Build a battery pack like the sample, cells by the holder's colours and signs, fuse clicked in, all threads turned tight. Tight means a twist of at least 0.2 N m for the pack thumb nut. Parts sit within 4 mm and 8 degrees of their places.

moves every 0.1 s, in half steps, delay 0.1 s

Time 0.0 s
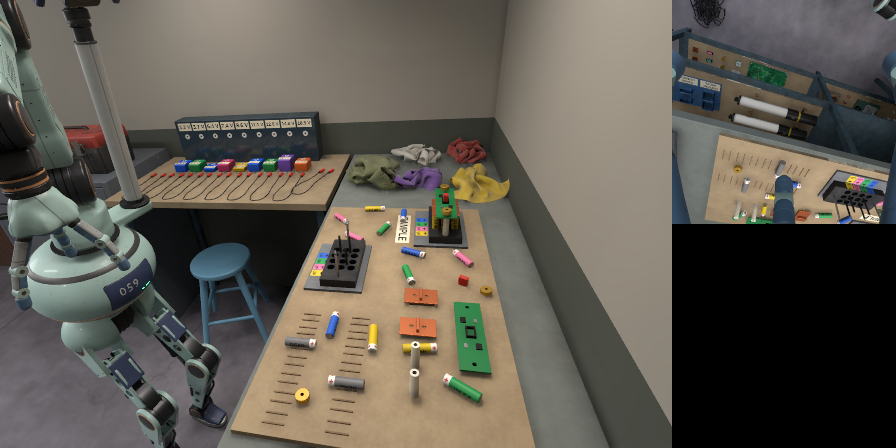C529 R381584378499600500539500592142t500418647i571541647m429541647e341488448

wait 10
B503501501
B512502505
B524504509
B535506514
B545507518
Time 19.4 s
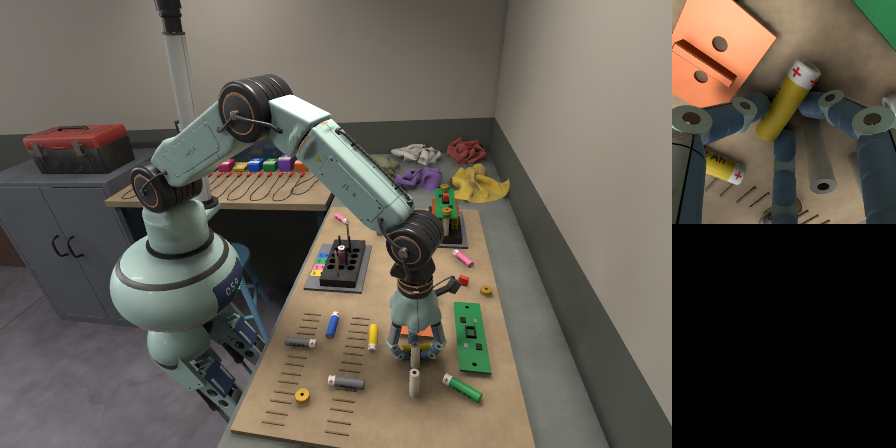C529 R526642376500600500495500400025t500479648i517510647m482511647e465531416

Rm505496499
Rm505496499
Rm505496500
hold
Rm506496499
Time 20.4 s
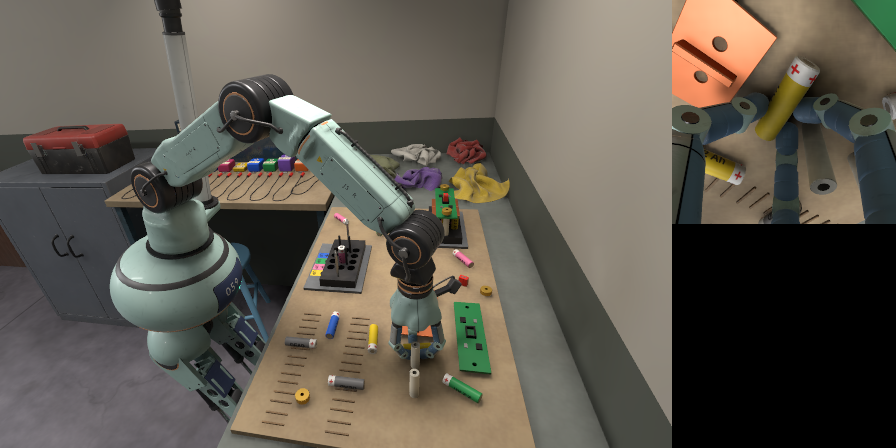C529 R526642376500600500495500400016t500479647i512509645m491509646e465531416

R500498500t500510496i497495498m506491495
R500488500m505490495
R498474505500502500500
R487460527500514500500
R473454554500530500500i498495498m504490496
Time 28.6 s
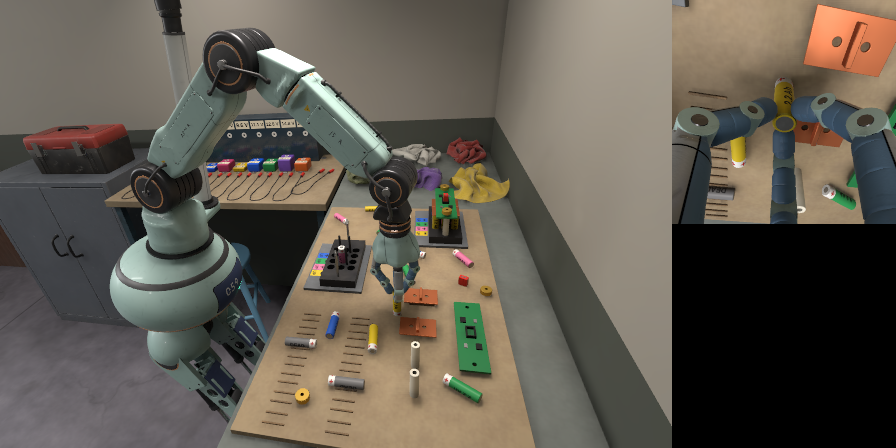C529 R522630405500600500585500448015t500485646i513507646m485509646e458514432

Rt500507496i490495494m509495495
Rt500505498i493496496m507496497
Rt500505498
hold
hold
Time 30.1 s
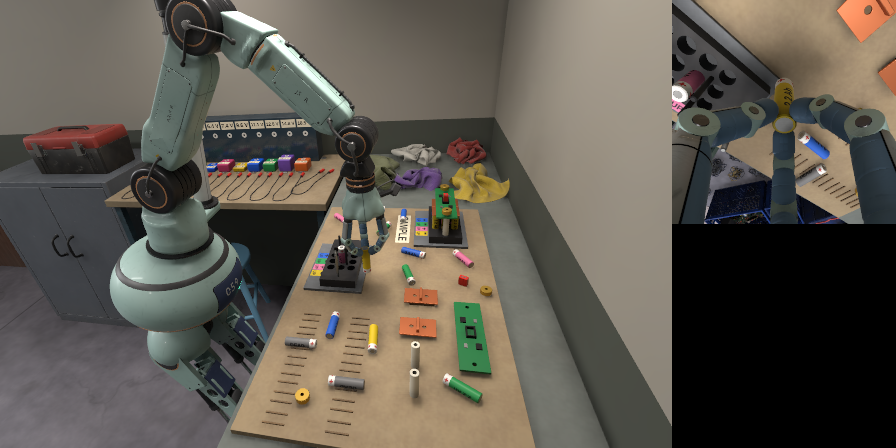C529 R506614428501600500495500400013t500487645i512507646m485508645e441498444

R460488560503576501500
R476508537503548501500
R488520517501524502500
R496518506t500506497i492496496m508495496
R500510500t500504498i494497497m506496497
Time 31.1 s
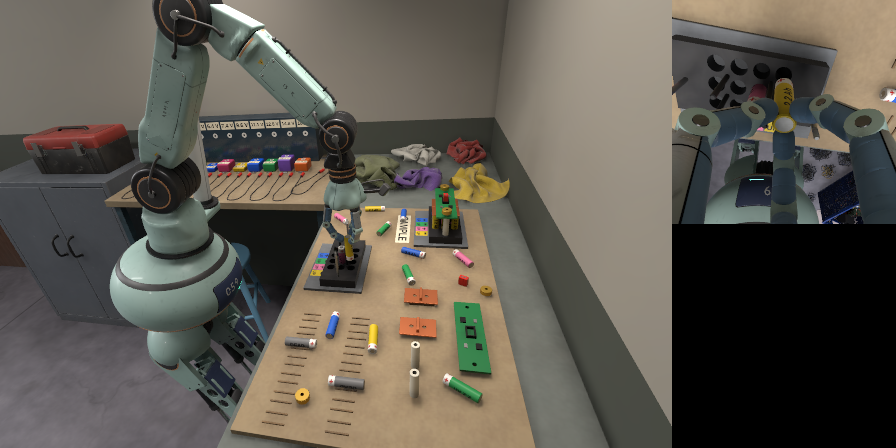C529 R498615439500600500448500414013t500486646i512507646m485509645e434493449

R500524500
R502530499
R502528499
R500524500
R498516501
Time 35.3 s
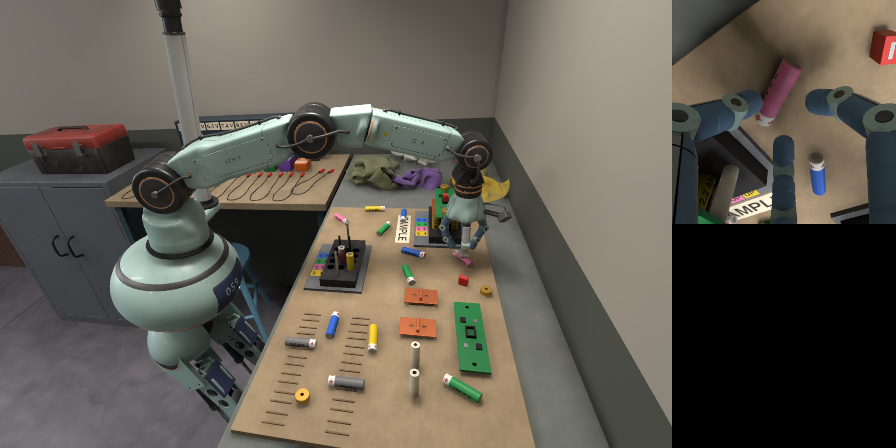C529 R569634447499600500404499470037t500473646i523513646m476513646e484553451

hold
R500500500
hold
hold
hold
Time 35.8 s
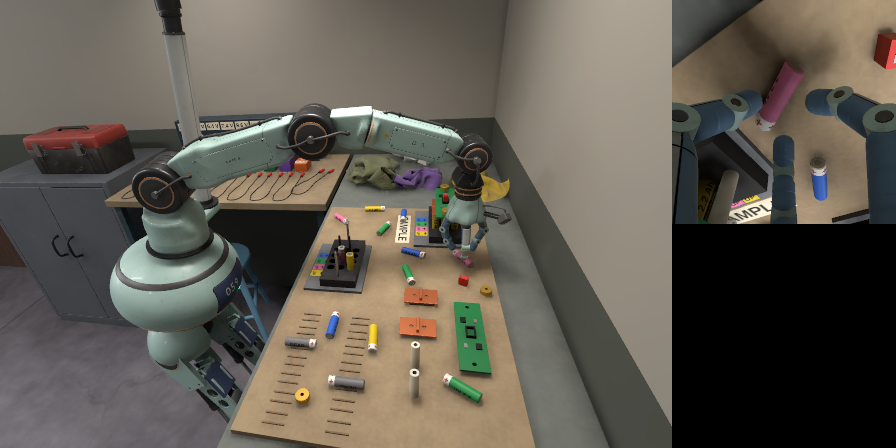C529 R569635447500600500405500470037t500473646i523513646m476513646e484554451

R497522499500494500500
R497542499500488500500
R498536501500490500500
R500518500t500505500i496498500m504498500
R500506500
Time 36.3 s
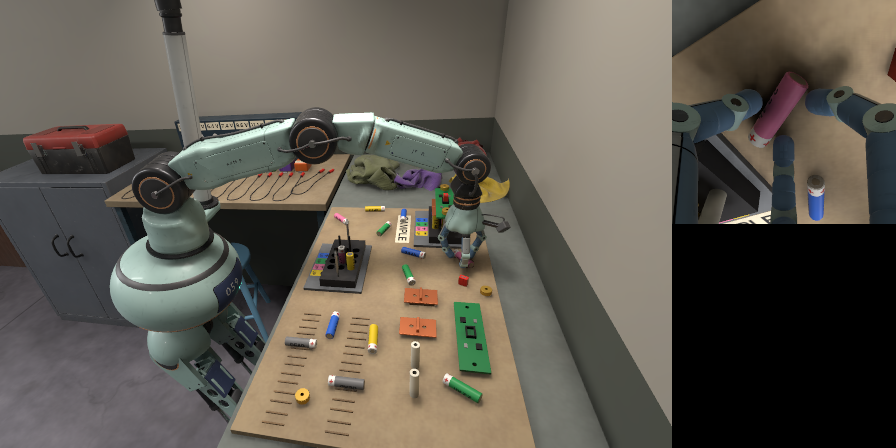C529 R568642447500600500407500464037t500473646i523513646m476513646e485556451

Ri496498500m504498500
Rt500505500i496498500m504498500
Rt500505500i496498500m504498500
Rt500500501i496498500m504498500
Rt500499500i501500500m504497500
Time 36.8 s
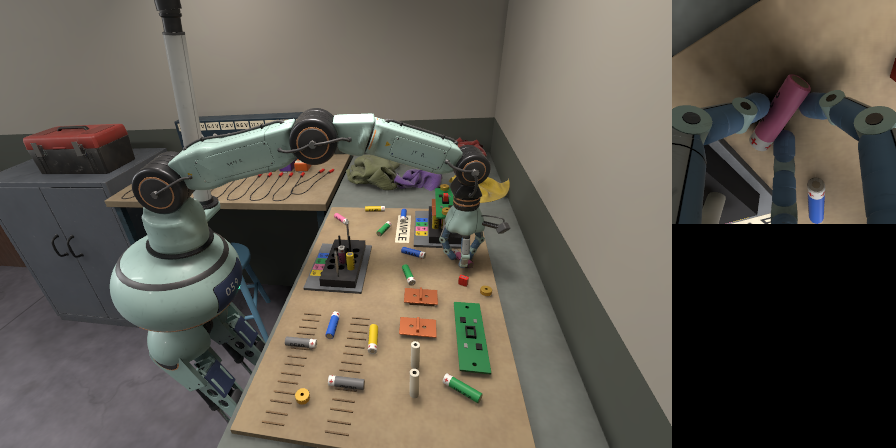C529 R568642447500600500407500464026t500480647i518511647m482511647e485556451

Rm505497500
Rm505497500
Rt500503499i498499499m502498499
Rt500507498i493496498m504496497
Rt500510496i489494496m508494495
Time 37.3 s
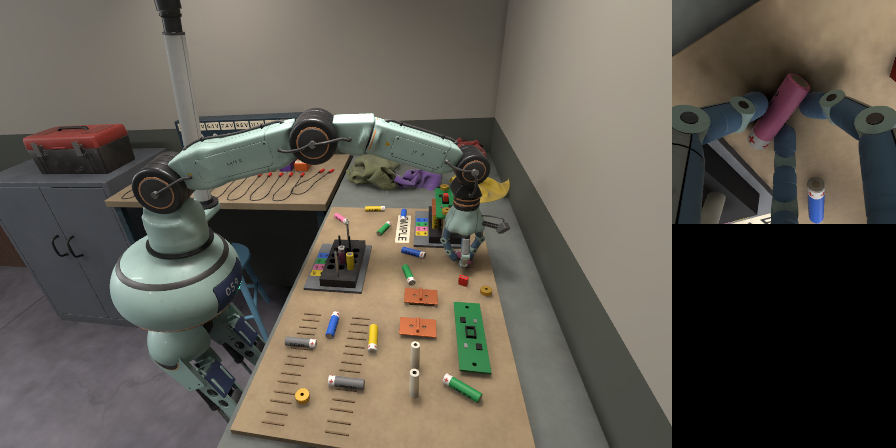C529 R568642447500600500407500464024t500478647i518511646m486509647e485556451

Rt500511495i490493495m510493494
Ri494494496
R500498500i496494497m507492495
R500488500t500510496i494494496m507493495
R494476501
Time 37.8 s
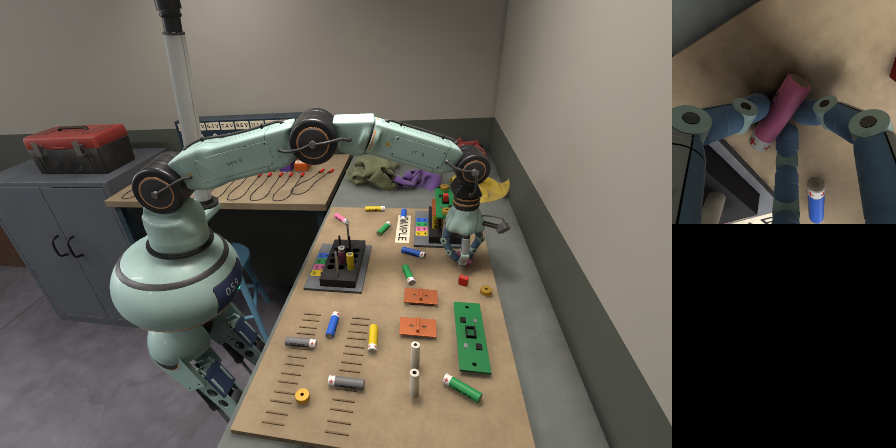C529 R568642447500600500407500464016t500480646i512509645m490509645e485556451

R467470501
R435468503
R404470505i495494497m505493497
R385476506
R378486507
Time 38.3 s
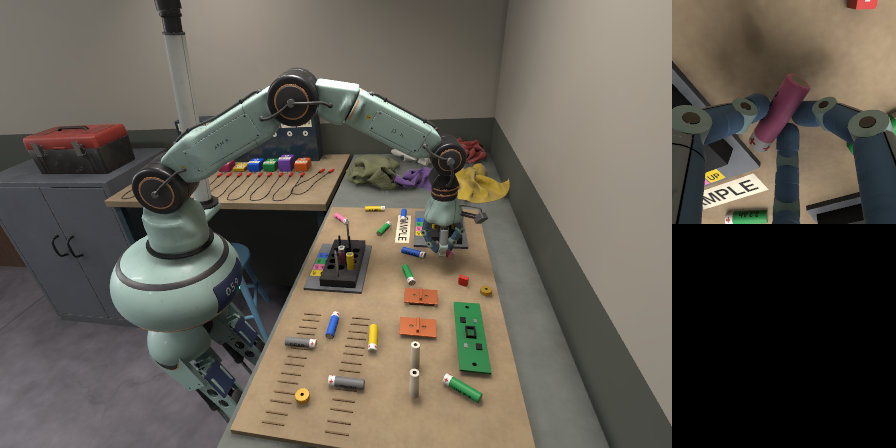C529 R549634448501600500407501464015t500480647i511509644m491509644e473528451

R380496506
R387510507
R402524506
R436536503
R471538501i496494498m504492497
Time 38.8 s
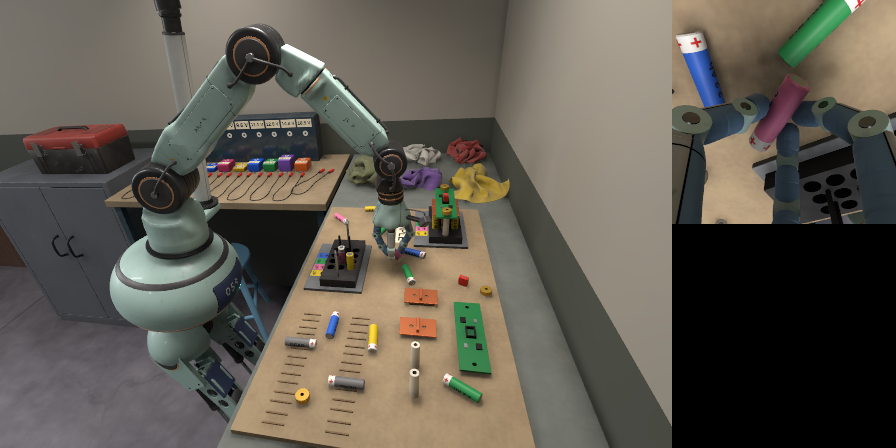C529 R524636449501600500407501464015t500480647i511509644m491509645e461513451

R489530501
R498518501
R500508500
hold
hold
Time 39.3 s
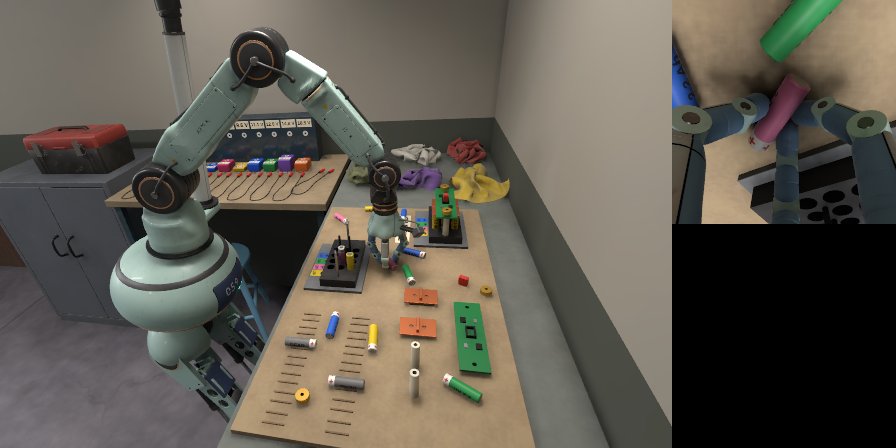C529 R521642449500600500407500464015t500480647i511509644m490509645e463515451

Rt500506498i498497499m502496499
Rt500501500i499500500m501500500
Rt500498500i502501500m498501500
Rt500496500i504502500m496502500
Rt500492499i510504500m488505500
Rt500492499i511504501m488504501
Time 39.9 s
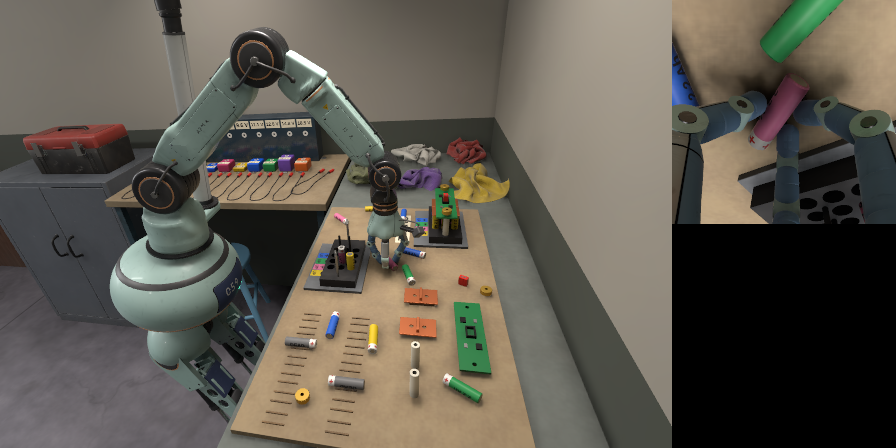C529 R521642449500600500407500464021t500476647i513510645m488510645e463515451

Rt500497499
Ri505501501m495501501
R500494500t500502500i503501501
R500484500i502500501
R500474500500484500500t500504501i497498501m503498501
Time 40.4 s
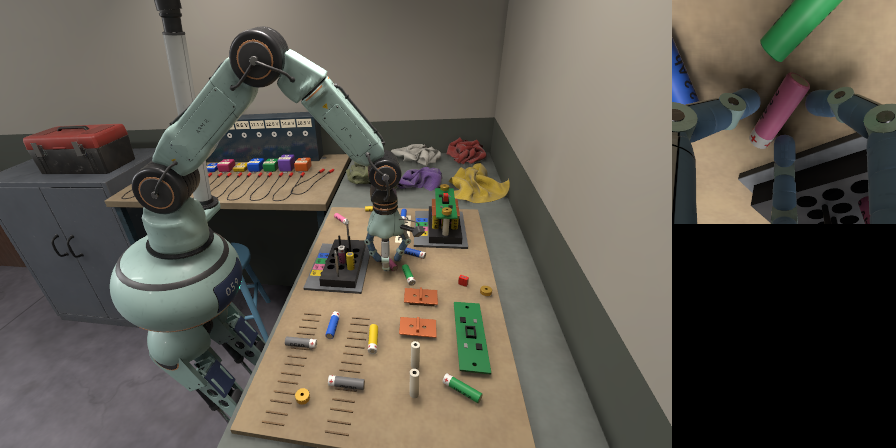C529 R522641449500600500407500464038t500472646i523514646m477514646e463514451

R499470503500456500500t500504500m503498500
R500472504500428500500t500502500i499499500m501499500
R500480509500410500500t500504499i495497498m505497498
R499486512499402498500t500501500i499499500m500499500
R498488514499398498500t500504499i494497498m505497498
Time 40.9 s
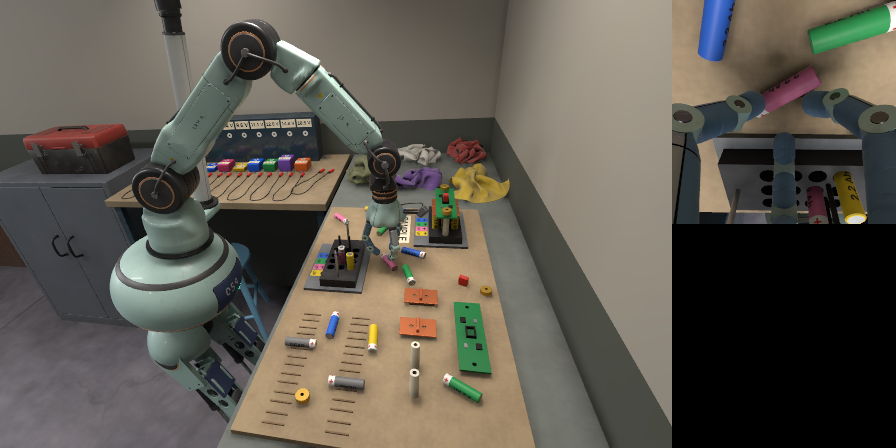C529 R521634451500600500442500419030t500476646i520511646m480512646e459511452

R497490517500398500500t500507497i490494496m509494496
R497492517498400501500t500500501i501501501m499501501
R498500514498412501500t500498501
R499510512500436500500t500496502
R501514506500464500500
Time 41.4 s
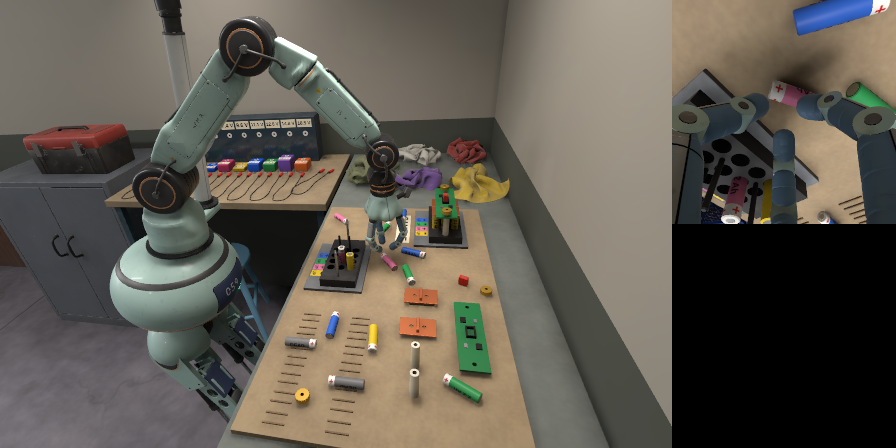C529 R521633455500600500525500403026t500478646i518511646m482511646e458509454

R501514502500486500500
R500512500i501500500
hold
hold
hold
R497524508
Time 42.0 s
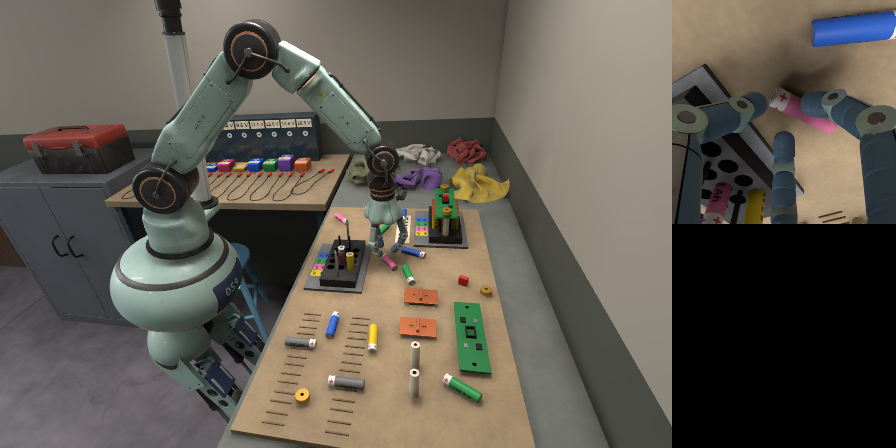C529 R521636455500600500536500407029t500477647i520511647m480512647e459511454

R495544516t500505500i495497500m505497500
R497536513
R500514504t500505500
R500502500t500503499i496498498m504498498
Rt500501500i499499500m502499500
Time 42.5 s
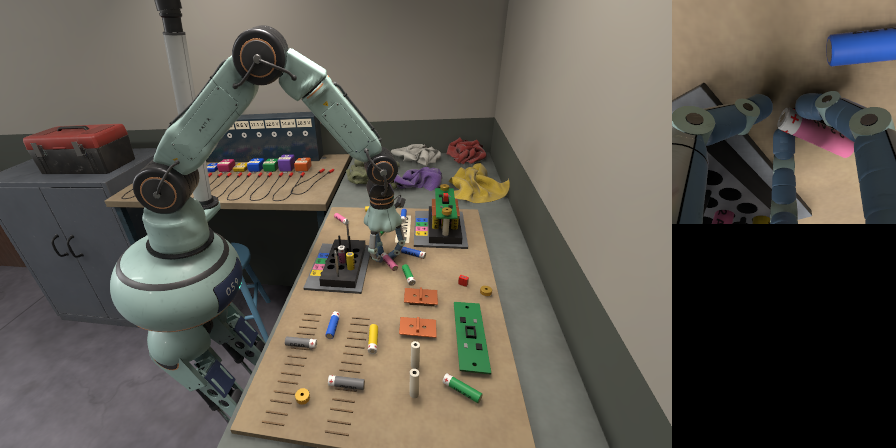C529 R520642457500600500535500407020t500482647i516509647m484509647e462514455

hold
R500496500i499500500m502499500
R502482495i498500499
R505466487
R508460480505502502500i497500499m503500499
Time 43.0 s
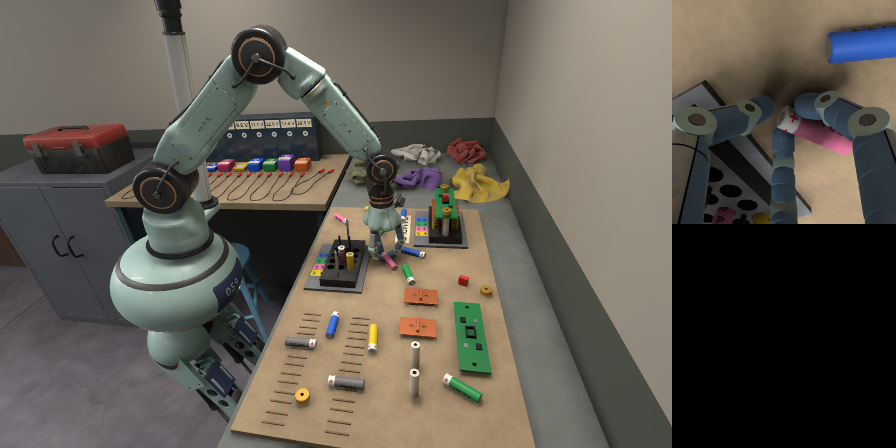C529 R521640457500600500536500407019t500483647i516508647m484508647e461512455

R510466475513502505500
R512476465528500511500
R514482462539500516500
R516488461544500516500i497500499m503500498
R516492461538500514500
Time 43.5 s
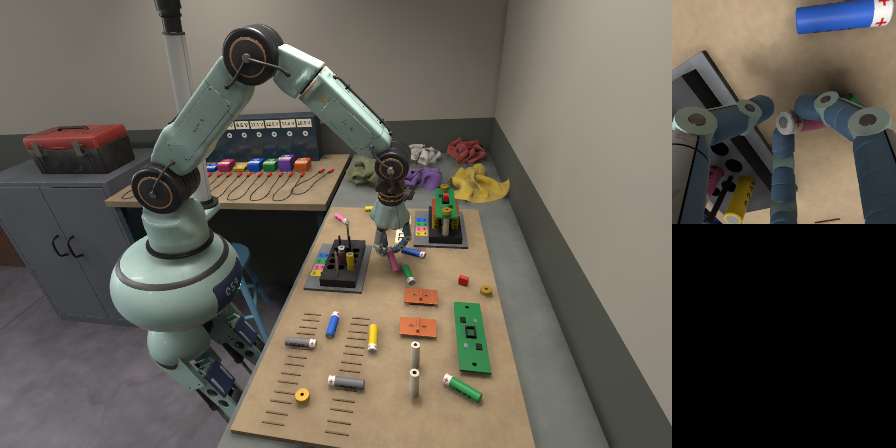C529 R523632450493598519534520408019t500483647i516509647m484509647e462514447

R515498459522500509500
R514504462508500503500m503500499
R508504476i496500499
hold
hold
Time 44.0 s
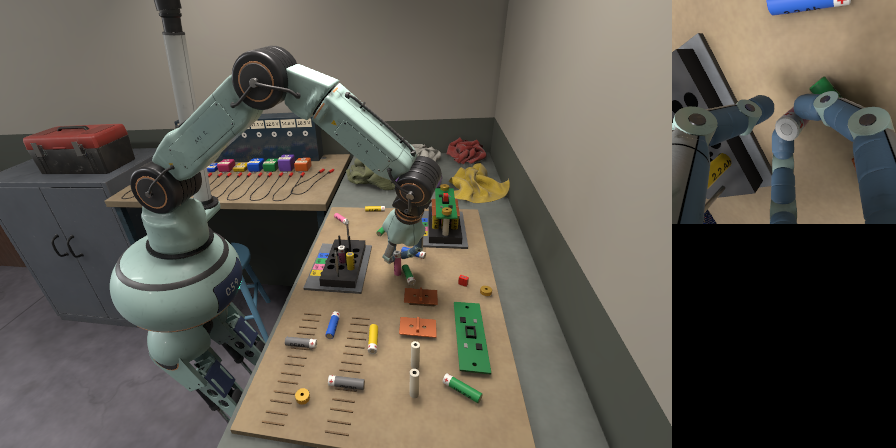C529 R526631441486592537532540414018t500483647i516508647m485508646e467522437

Ri496501499m504501500
Rt500498500i498502499m502502500
Rt500493500i503505499m497505500
R500498500i504505500m496505500
R500496500487500495500i505505500m495505500
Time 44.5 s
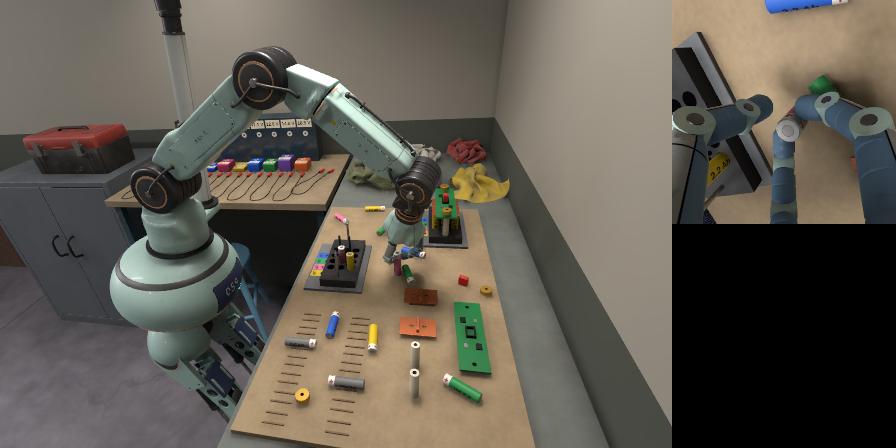C529 R526631441486592537532539414021t500481647i516510646m484510646e467522437

R501492497467500487500t500501500i502500500m499500500
R501492497454500483500t500504499i497496499m504496499
R502492499451500482500t500508498i492493497m509493497
R502496499462500486500t500505500i493495500m503497500
R502498499t500503501i498499501m502498501
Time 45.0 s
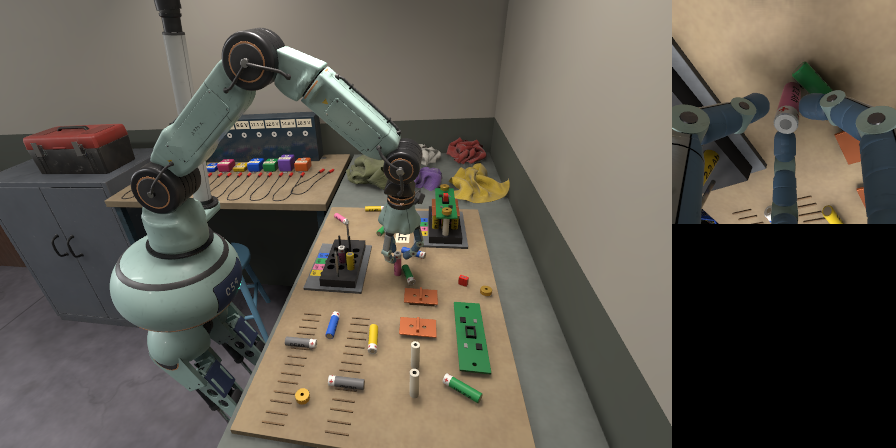C529 R527630439497600508535508407022t500480646i517510645m484510646e461513445

Rt500502501i504502502m501499502
Rt500500499i501500500m499500500
Rt500505498i494496498m505497497
Rt500507497i489494496m508495495
Rt500504499i494496498m505497498
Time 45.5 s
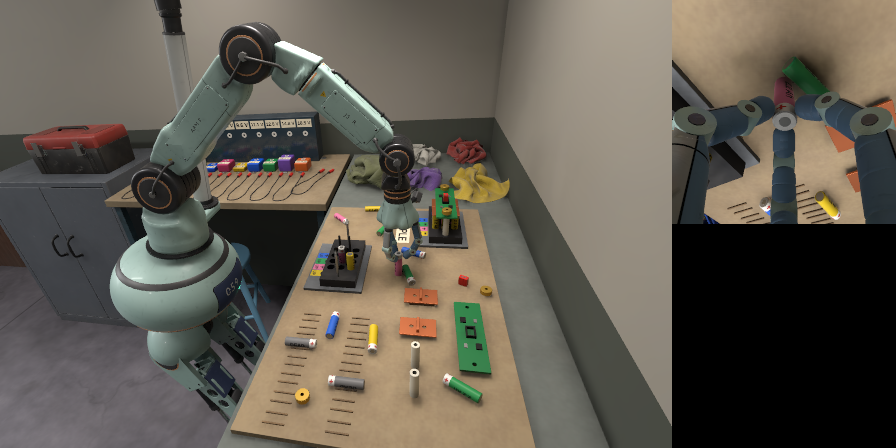C529 R527630439500600500535500406016t500484646i515508646m486508646e460512447

Rt500504499i494496498m506497498
R498492501500498500500t500505498i493496496m507497497
R496482502i492495496
R480470505500490500500t500506497m508496496
R458458510500480500500i492495496
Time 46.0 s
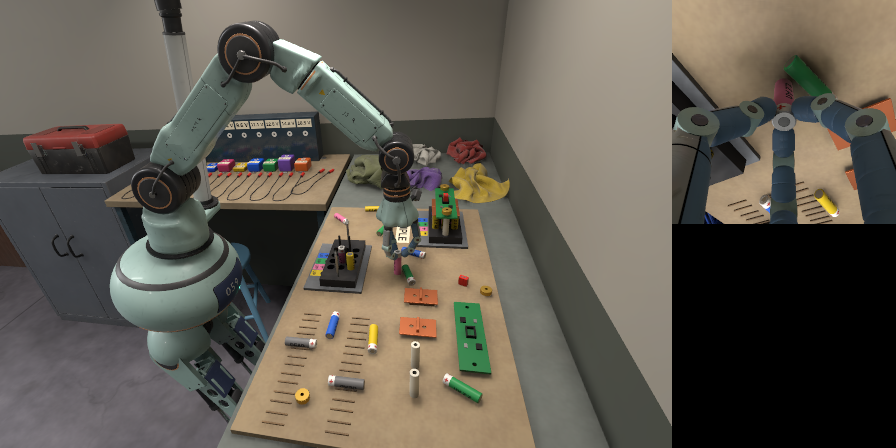C529 R527627439500600500536500407014t500485646i513507646m487507646e457509448

R436448514500472500500
R416442519500466500500t500506497i491495495
R411448519500464500500t500507497i490494495m510495495
R416458519498466501500t500508496i489494494m511494494
R436478514499476503500
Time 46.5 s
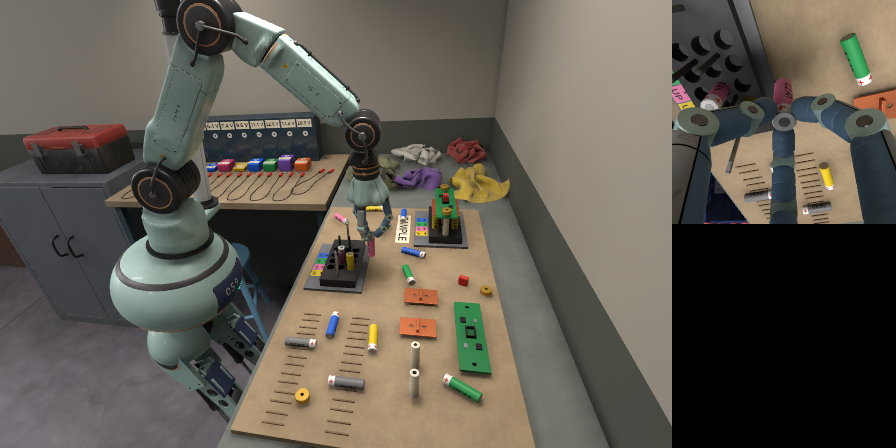C529 R509615443501600500559500419013t500485646i513507646m487507646e441497450

R462504508501486502500
R484518504501492502500
R496516500
R498510501
hold
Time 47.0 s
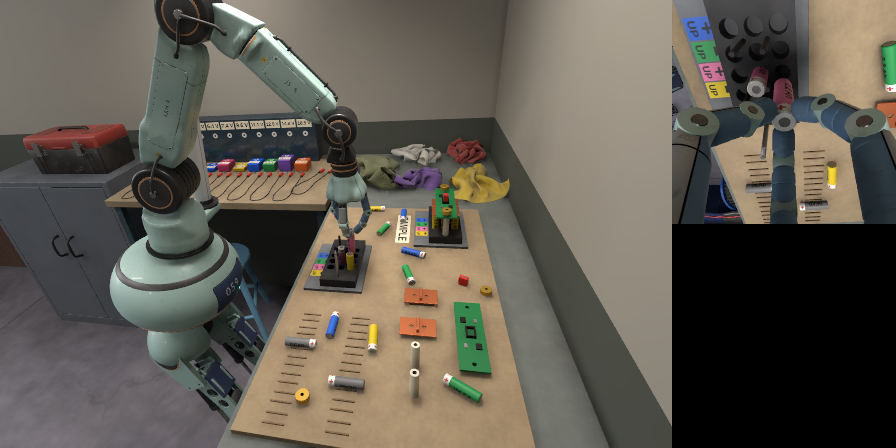C529 R499614445500600500569500428013t500486646i513507646m487507646e434493451

hold
R502502499
R500516500504498498500
R499528498504494496500
R499530498504492496500
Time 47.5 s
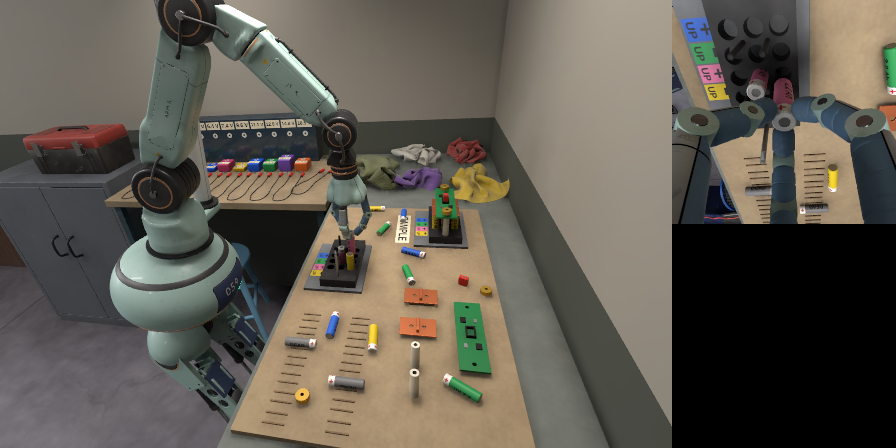C529 R499616445500600501570500428013t500486646i513508646m487507646e436494451

R500526500502492499500
R501520502500492500500
R501514502500492500500
R500508500
R500506500
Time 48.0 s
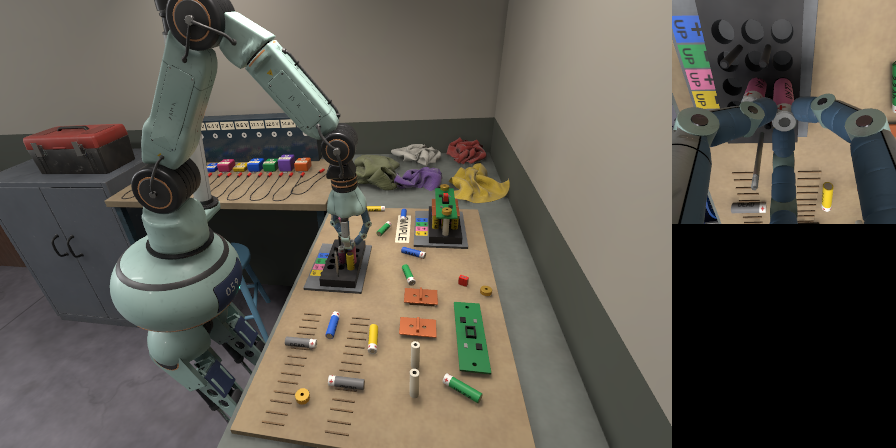C529 R499623445502600503575501434013t500486646i513508646m487507646e439496450

hold
Ri488493494m510495495
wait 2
Rt500504498i494496497m505497497
Rt500501500i500500499m501500500
Rt500498500i502501500m498501500
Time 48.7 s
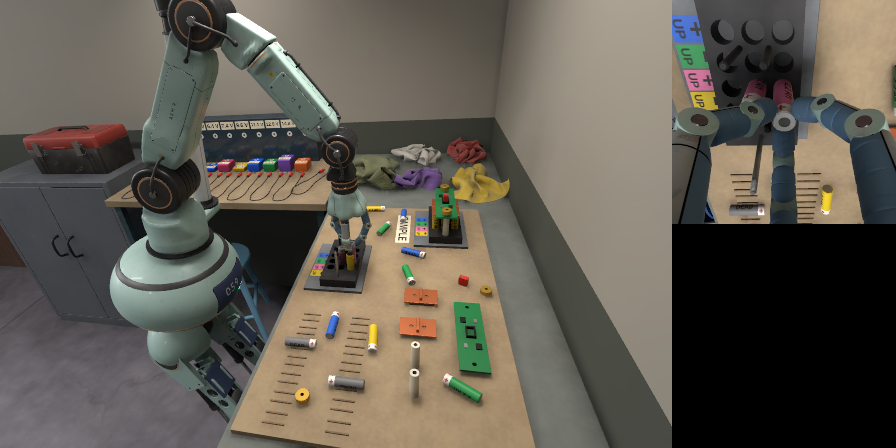C529 R499624445502600503575501434014t500485646i513507646m487507646e440496450

Rt500496500i504502500m497502500
Rt500496500i503502500m497502500
Rt500497500i503502500
Rt500498500m497502500
Rt500498500i502501500m498501500
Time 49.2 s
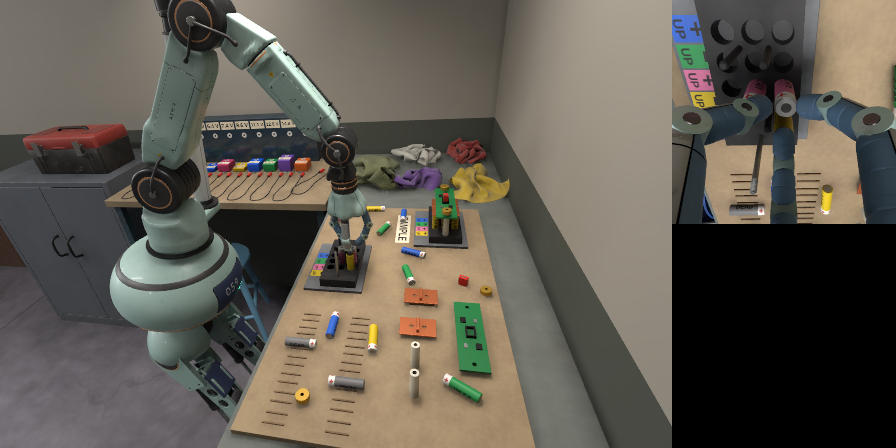C529 R499624445502600503575501434022t500481646i517510646m484509646e440496450

R500492500t500497500i502501500m497502500
R500480500t500497501
R504464521500494500500
R510448555500486500500
R516450590498482501500
